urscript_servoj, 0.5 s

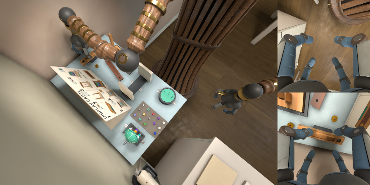R joints 6 61 98 107 -60 -92 -63, 327 -711 922, 1 1 -100, 62 -78 0, 93, tips 0 -56 178, 56 0 179, 0 56 178, -56 -1 178. L joints 93 61 -136 130 37 -80 99, 346 307 803, 0 0 -100, -71 -71 0, 90, tips 0 55 179, 55 0 179, 0 -55 179, -54 0 179. Torso joints 459. Base. Camera 745 -161 1740, -28 -11 -95, -34 94 -1
servoj([0.1063, 1.0618, 1.7065, 1.8677, -1.0416, -1.6120, -1.1052]) # right
rq_move(134) # right
set_thumb([0.000, -0.056, 0.178]) # right
set_index([0.056, 0.000, 0.179]) # right
set_middle([0.000, 0.056, 0.178]) # right
set_ring([-0.056, -0.001, 0.178]) # right
servoj([1.6287, 1.0572, -2.3807, 2.2605, 0.6537, -1.3921, 1.7301]) # left
rq_move(138) # left
set_thumb([0.000, 0.055, 0.179]) # left
set_index([0.055, 0.000, 0.179]) # left
set_middle([0.000, -0.055, 0.179]) # left
set_ring([-0.054, 0.000, 0.179]) # left
set_torso([0.459])
set_base([0.000, 0.000, 0.0000])

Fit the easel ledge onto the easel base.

servoj([0.1201, 1.0813, 1.7535, 1.8542, -1.0466, -1.5427, -0.8456]) # right
set_middle([0.001, 0.056, 0.178]) # right
set_ring([-0.056, 0.000, 0.178]) # right
set_ring([-0.055, 0.000, 0.179]) # left
